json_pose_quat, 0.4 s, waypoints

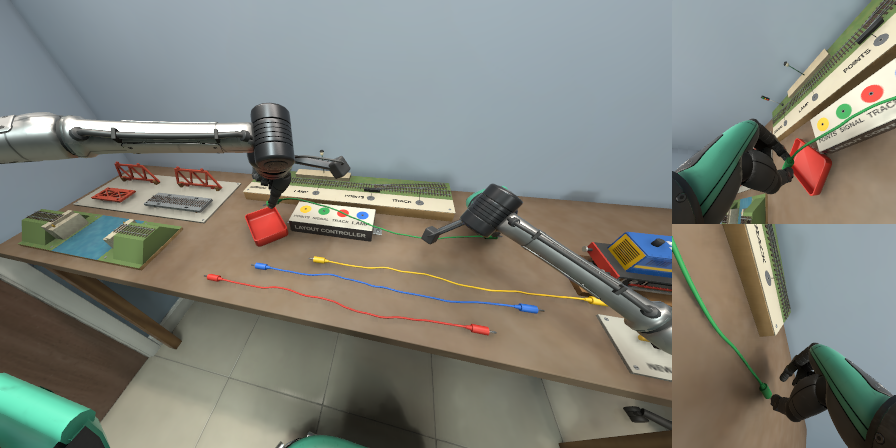R 633 -208 37, 21 -61 -77, 97 20 11, 12, tips 15 28 125, 15 65 125, 6 44 75, -10 40 66, -21 39 59. L 534 269 122, -5 38 -92, -96 -29 -6, 2, tips 12 -34 124, 16 -58 126, 7 -44 64, -10 -42 58, -21 -41 52. Base. Head 15 31. Camera 184 23 416, 70 22 -68, 25 -97 -6
{"right": {"position": [0.633, -0.208, 0.037], "rotation": [0.294, 0.609, 0.716, -0.175], "gripper": 0.012, "thumb": [0.015, 0.028, 0.125], "index": [0.015, 0.065, 0.125], "middle": [0.006, 0.044, 0.075], "ring": [-0.010, 0.040, 0.066], "little": [-0.021, 0.039, 0.059]}, "left": {"position": [0.534, 0.269, 0.122], "rotation": [0.139, -0.791, 0.580, 0.136], "gripper": 0.002, "thumb": [0.012, -0.034, 0.124], "index": [0.016, -0.058, 0.126], "middle": [0.007, -0.044, 0.064], "ring": [-0.010, -0.042, 0.058], "little": [-0.021, -0.041, 0.052]}, "base": [0.000, 0.000, 0.000], "head": [0.257, 0.538]}

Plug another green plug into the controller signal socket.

{"right": {"position": [0.629, -0.209, 0.007], "rotation": [0.290, 0.613, 0.712, -0.181], "middle": [0.006, 0.044, 0.074]}, "left": {"gripper": 0.000, "thumb": [0.014, -0.042, 0.122], "index": [0.017, -0.051, 0.124], "ring": [-0.010, -0.042, 0.057]}}
